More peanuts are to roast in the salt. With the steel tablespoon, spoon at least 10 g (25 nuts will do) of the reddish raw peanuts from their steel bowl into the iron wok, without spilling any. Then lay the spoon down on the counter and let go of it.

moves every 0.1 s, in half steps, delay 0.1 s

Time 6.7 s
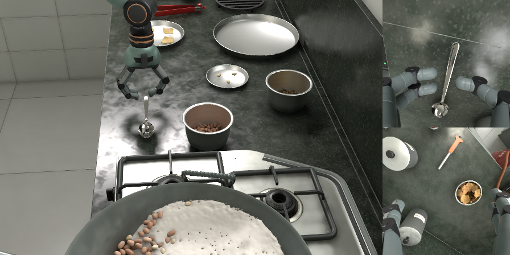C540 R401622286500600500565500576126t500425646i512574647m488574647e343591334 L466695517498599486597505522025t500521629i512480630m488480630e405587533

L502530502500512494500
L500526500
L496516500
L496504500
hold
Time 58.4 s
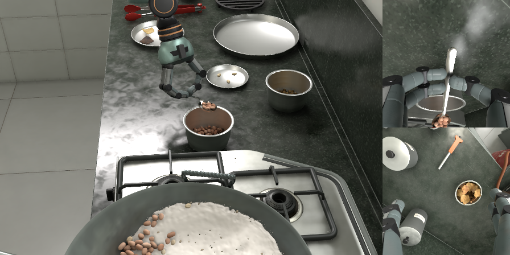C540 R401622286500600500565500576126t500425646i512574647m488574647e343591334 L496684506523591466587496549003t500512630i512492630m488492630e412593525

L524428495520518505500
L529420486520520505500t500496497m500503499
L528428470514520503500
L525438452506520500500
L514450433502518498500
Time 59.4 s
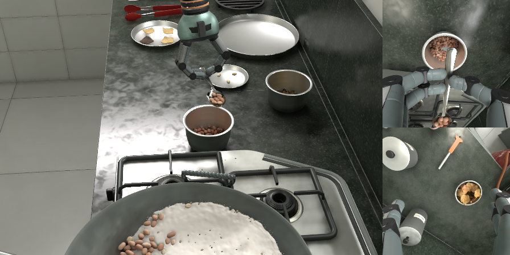C540 R401622286500600500565500576126t500425646i512574647m488574647e343591334 L505658484513596476597493524003t500512630i512492630m488492631e421590518

L490458404500504500500
L486466399500502500500
L484476399
L482478397
L480476397
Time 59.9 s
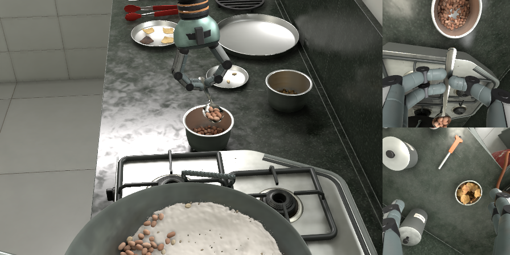C540 R401622286500600500565500576126t500425646i512574647m488574647e343591334 L503649459512596475598493520003t500512630i512492630m488492631e424598507

L478474399500498500500
L480476395
L486482397500496500500
L492486396500494500500
L493488394500494500500
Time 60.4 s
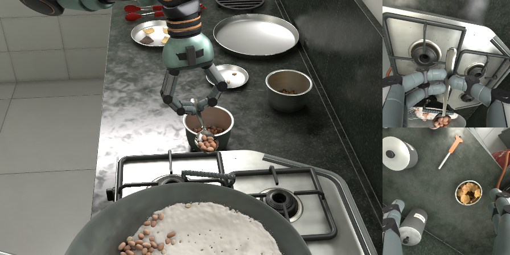C540 R401622286500600500565500576126t500425646i512574647m488574647e343591334 L500644433512596475597493521003t500512630i512492630m488492631e425606486

L496488396500494498500
L496486398500494500500
L496488402498494500500
L496492408498494498500
L497498414500494498500
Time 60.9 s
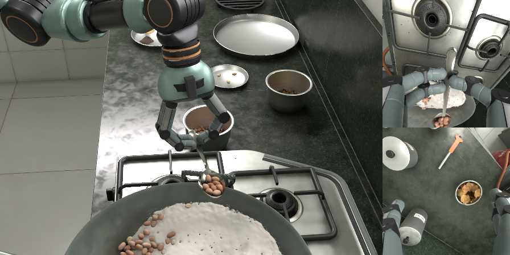C540 R401622286500600500565500576126t500425646i512574647m488574647e343591335 L499642406513596476596494527003t500512629i512492630m488492631e426607460

L497498420502494496500
L498500440507494488500
L500504462515496479500
L499504482520498473500
L498504492524500468500
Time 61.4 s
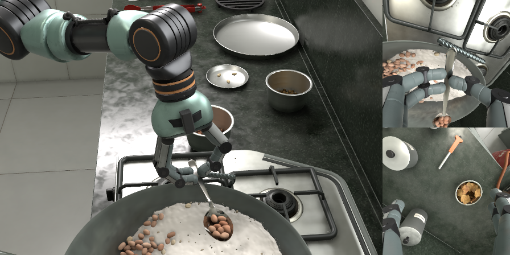C540 R401623285500600500565500576126t500425646i512574647m488574647e343591335 L500643388521596482594485531003t500512629i512492630m488492631e423604443

L498504496524502466500
L500504496526502468500
L502502494526504468500
L502500494526504468500
L500498496526506468500
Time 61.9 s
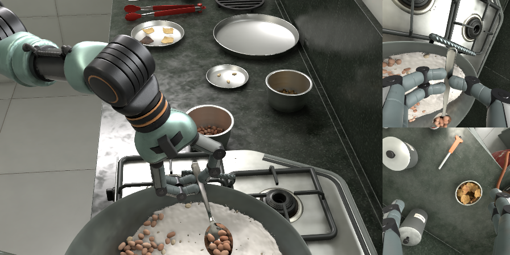C540 R401622286500600500565500576126t500425646i512574647m488574647e343591335 L501644387547588502586454522003t500512629i512492630m488492631e413608435

L500494498526508470500
L502492500526508470500
L502492500524508470500
L502490498524510470500
L500490498526512470500
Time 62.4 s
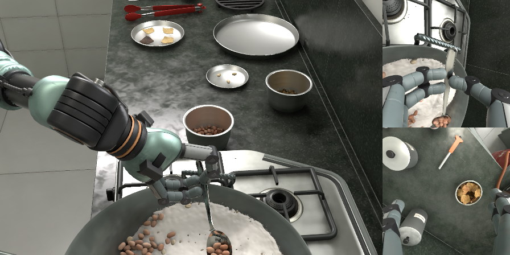C540 R401622286500600500565500576126t500425646i512574647m488574647e343591335 L503643386568571517571430504003t500512629i512492630m488492631e404612430

L500490496526514470500
L500490496526514472500
L502488496526514472500
L502484496526516472500
L502484494526516472500
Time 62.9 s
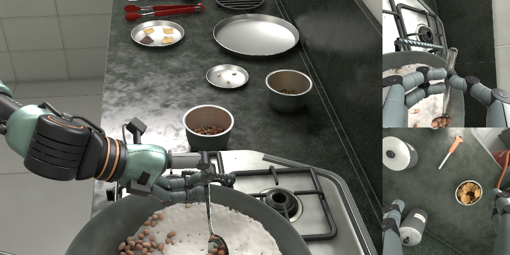C540 R401622285500600500565500576126t500425646i512574647m488574647e343591335 L504640385585547522551417478003t500512629i512492630m488492631e397615429

L502482492524518474500
L502482492525518476500
L500482494525518476500
L500482492525520476500
L501484490527522476500
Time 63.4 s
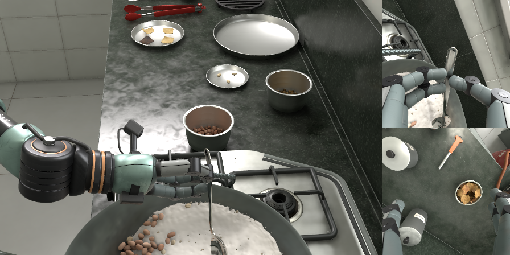C540 R401622285500600500565500576126t500425646i512574647m488574647e343591335 L505635382596523515527416452003t500512629i512492630m488492631e393618431

L501482490527522476500
L501484490525520478500
L500486492519518483500
L500490494513514489500
L498494498508508494500
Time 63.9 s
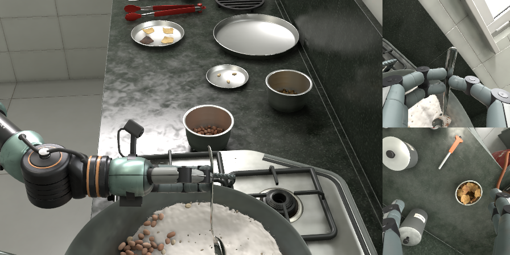C540 R401622286500600500565500576126t500425646i512574647m488574647e343591335 L506631378600502499501427431003t500512629i512492630m488492630e391622435

L500494500
hold
L498496502
hold
hold
hold
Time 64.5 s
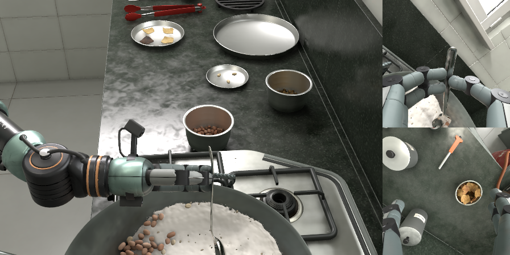C540 R401622286500600500565500576126t500425646i512574647m488574647e343591335 L506631378600500497498429430003t500512629i512492630m488492630e391622436

hold
hold
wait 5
L497492512500494500500
L497486524500488498500
L496478538500482498500
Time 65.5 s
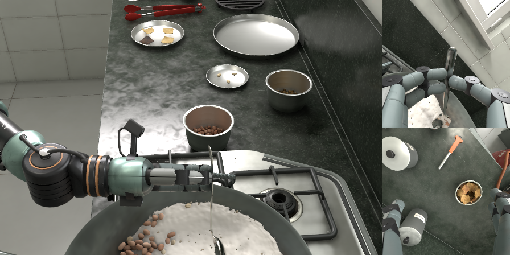C540 R401622286500600500565500576126t500425646i512574647m488574647e343591335 L506631378600500498499429430003t500512629i512492630m488492630e391622436

L495472552500476500500
L492464569500466500500
L489458579500460502500
L489454587498456504500
L489458589496456506500
